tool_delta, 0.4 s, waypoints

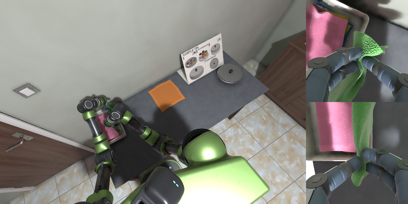R -385 990 341, -18 98 12, 85 9 52, 1, tips 0 -1 143, 12 15 146, -12 18 145. L -459 989 487, -6 98 21, 71 -11 69, 1, tips 0 15 144, 12 -1 145, -12 -4 146. Base. Camera 1980, -9 89 46, 99 10 0

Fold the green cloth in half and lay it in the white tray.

R515496502501500500499t500514491i500485494m500490497 L516501502499501484499t500483493i500511494m500513493 B500500500
